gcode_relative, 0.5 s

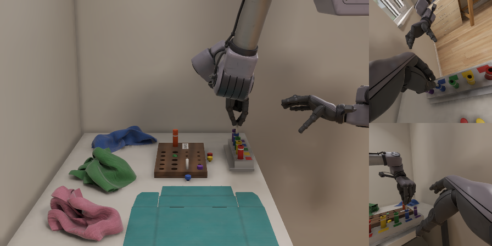R 489 61 131, -6 89 -44, 70 35 62, 96, tips 15 -12 123, 26 105 124, 5 106 125, -16 106 122, -40 102 103. L 475 250 115, 0 -1 -100, -26 97 -1, 0, tips 14 -40 124, 21 -57 125, 5 -50 125, -12 -41 59, -27 -39 53. Base. Camera -1129 424 533, 97 0 -25, 0 -100 0

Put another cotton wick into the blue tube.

T2 G91 G1 X1.0 Y2.6 Z-12.0 A-2.0 B0.7 C0.5 S0.0
T2 M100 (thumb) 1.2 -0.1 -0.6
